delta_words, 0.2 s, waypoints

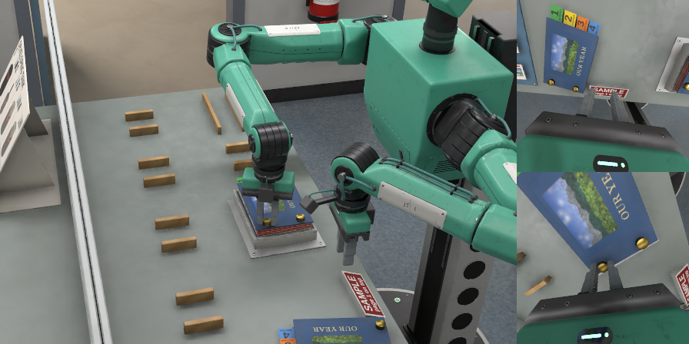R 52 1097 1415, 1 100 -1, 99 -1 -14, 19. L 201 1010 1197, 0 100 0, -20 0 98, 30. Base. Camera 1170, 2 57 82, 100 -3 0

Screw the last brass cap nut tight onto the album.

R right 0 cw 23 close 19 L left 1 up 1 tipaway 0 B500501500
